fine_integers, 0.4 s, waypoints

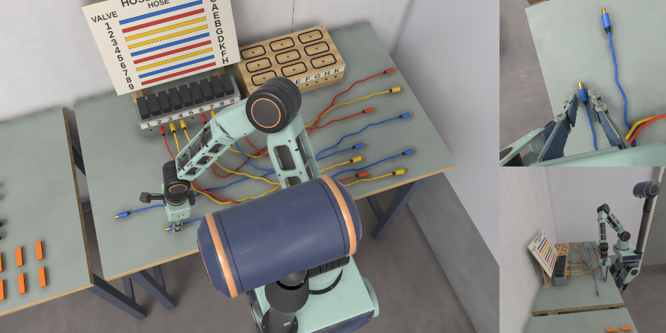R 308 323 36, -1 20 -98, 100 0 -1, 25. Base. Camera -208 216 1295, 44 -12 -89, -32 -95 -3
30849,32315,3553,-21119,-21070,-1980,2549,0,0,0

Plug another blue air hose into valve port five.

30896,32239,2295,-21092,-21210,-1968,2549,41,-1,-1
